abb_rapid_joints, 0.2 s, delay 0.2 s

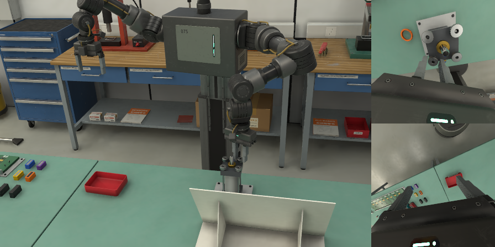R joints 145 43 -132 114 -75 34 151, 453 -358 428, 0 0 -100, 0 100 0, 110. L joints 97 43 -113 102 -71 2 135, 512 329 171, 0 0 -100, -22 -97 0, 29. Torso joints 802. Camera 1760 751 1018, -79 -41 -47, -43 90 -6
T_ROB_R: MoveAbsJ [144.9,43.4,-132.1,114.0,-75.2,33.8,150.6], vmax, fine, tool0;
T_ROB_R: g_MoveTo 110.0;
T_ROB_L: MoveAbsJ [97.2,42.7,-113.4,101.5,-70.9,1.7,135.0], vmax, fine, tool0;
T_ROB_L: g_MoveTo 29.4;
Set_torso [802.0];

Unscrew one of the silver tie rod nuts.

T_ROB_R: MoveAbsJ [145.0,43.4,-132.1,113.9,-75.2,33.9,150.5], vmax, fine, tool0;
T_ROB_L: MoveAbsJ [100.5,41.6,-119.1,102.1,-66.9,3.2,82.0], vmax, fine, tool0;
